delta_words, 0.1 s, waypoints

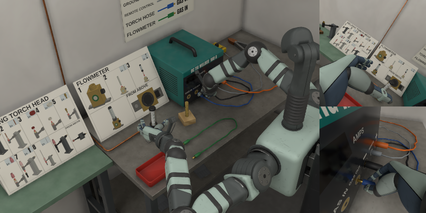R 134 1260 1570, -57 74 37, 77 31 56, 3, tips 11 27 105, 13 49 106, 5 37 53, -8 36 47. L -76 1026 1127, 15 23 96, 98 -13 -13, 81, tips 13 10 103, 18 -89 104, 3 -89 105, -11 -90 102. Base. Camera 1322, -4 65 76, 100 6 0

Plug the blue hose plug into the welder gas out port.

R right 4 near 4 tipaway 0 close 3t506518494i504482493m500500500r500499501 L away 1 tipaway 0 B500500500
